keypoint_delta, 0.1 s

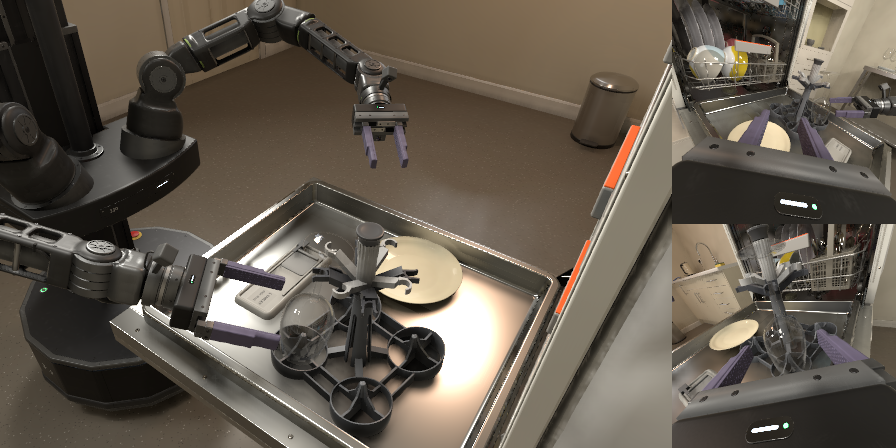R -73 575 533, 95 31 2, 2 0 -100, 110. L 123 488 858, 11 26 -96, -99 0 -11, 50. Camera 688, 2 60 80, 100 -4 0

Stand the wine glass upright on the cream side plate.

R528509502500500499501500499 L500500500
